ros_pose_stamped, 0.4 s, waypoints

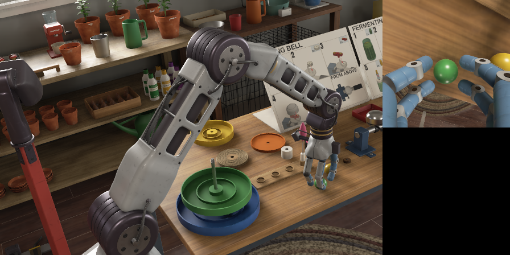R 872 -187 34, 0 -1 -100, 100 1 0, 33, tips 19 -24 147, 18 25 147, -18 24 147, -18 -25 147. Base. Camera -135 -679 835, 63 62 -48, 65 -75 -12
pose: {position: {x: 0.8724, y: -0.1872, z: 0.0340}, orientation: {x: 0.705, y: 0.710, z: -0.002, w: 0.002}}
gripper: {position: 0.0332}
thumb: {thumb_x: 0.0187, thumb_y: -0.0243, thumb_z: 0.1467}
index: {index_x: 0.0184, index_y: 0.0248, index_z: 0.1467}
middle: {middle_x: -0.0184, middle_y: 0.0240, middle_z: 0.1467}
ring: {ring_x: -0.0184, ring_y: -0.0245, ring_z: 0.1466}
base: {forward: 0.0000, left: 0.0000, turn_left: 0.000}

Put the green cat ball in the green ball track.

pose: {position: {x: 0.8725, y: -0.1872, z: 0.0269}, orientation: {x: 0.705, y: 0.710, z: -0.005, w: 0.001}}
gripper: {position: 0.0161}
thumb: {thumb_x: 0.0187, thumb_y: -0.0152, thumb_z: 0.1469}
index: {index_x: 0.0184, index_y: 0.0158, index_z: 0.1472}
middle: {middle_x: -0.0184, middle_y: 0.0156, middle_z: 0.1467}
ring: {ring_x: -0.0184, ring_y: -0.0154, ring_z: 0.1471}
base: {forward: -0.0002, left: -0.0002, turn_left: 0.000}
